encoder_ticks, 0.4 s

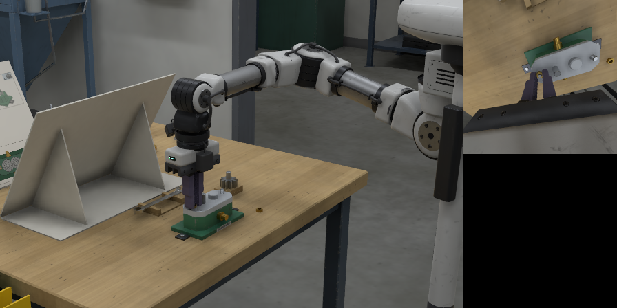R joints -1 103 -90 99 -77 88 94, 563 401 70, 0 0 -100, 10 -99 0, 12. Torso joints 597. Base. Camera -591 1314 683, 71 -62 -33, -66 -75 0
2041,3217,1028,3177,1170,3050,3114,12,597,0,0,2048

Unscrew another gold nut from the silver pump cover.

2040,3184,1058,3175,1143,3081,2543,0,596,0,0,2048
